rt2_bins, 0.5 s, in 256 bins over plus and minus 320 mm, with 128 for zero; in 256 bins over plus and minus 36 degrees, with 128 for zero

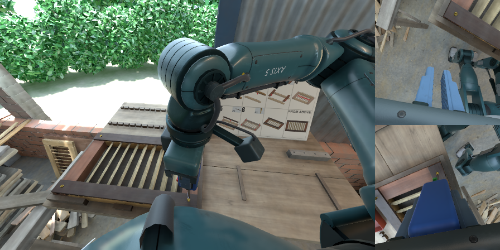R 253 -38 219, 0 1 -100, -91 41 0, 42. L 259 385 205, 0 -1 -100, 0 -100 1, 13. Base. Head -9 43. Camera 111 -13 488, 72 -11 -68, -15 -99 0

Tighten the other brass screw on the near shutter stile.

0 128 128 124 128 128 128 181 128 128 128 128 128 128 225 128 128 128 128 128
